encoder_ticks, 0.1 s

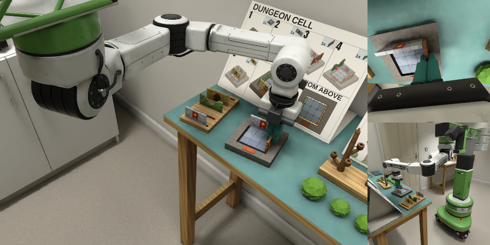R joints -26 81 89 96 -81 -92 97, 763 -194 49, 0 0 -100, 23 -97 0, 5. Torso joints 346. Camera 140 -515 675, 51 56 -66, 74 -68 -1
1757,2965,3058,3137,1129,998,3150,5,346

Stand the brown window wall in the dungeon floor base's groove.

1758,2964,3060,3137,1130,999,3150,25,346
